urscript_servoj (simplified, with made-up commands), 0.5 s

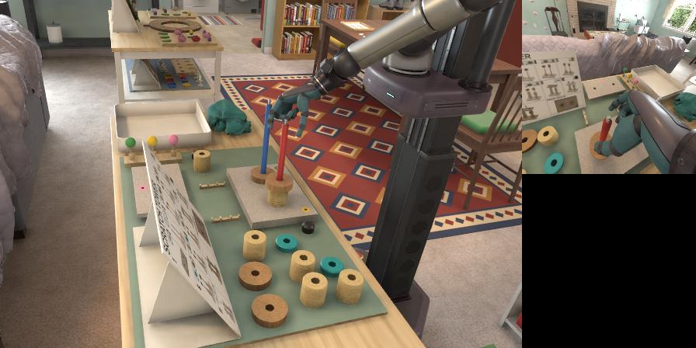R joints -72 62 -61 138 -24 -35 122, 455 72 280, 31 34 -88, 74 -67 0, 45, tips 15 6 125, 15 88 126, 6 44 74, -10 40 66, -21 39 59. Torso joints 859. Base. Camera 881 1063 773, -30 -81 -51, -95 31 8
servoj([-1.2620, 1.0736, -1.0611, 2.4077, -0.4232, -0.6093, 2.1366])
rq_move(135)
set_thumb([0.015, 0.006, 0.125])
set_index([0.015, 0.088, 0.126])
set_middle([0.006, 0.044, 0.074])
set_ring([-0.010, 0.040, 0.066])
set_little([-0.021, 0.039, 0.059])
set_torso([0.859])
set_base([0.000, 0.000, 0.0000])

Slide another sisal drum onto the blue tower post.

servoj([-0.9777, 0.8389, -1.1801, 2.3424, -0.8004, -0.7100, 1.9893])
rq_move(133)
set_thumb([0.015, 0.005, 0.125])
set_middle([0.006, 0.043, 0.074])
set_ring([-0.010, 0.040, 0.067])
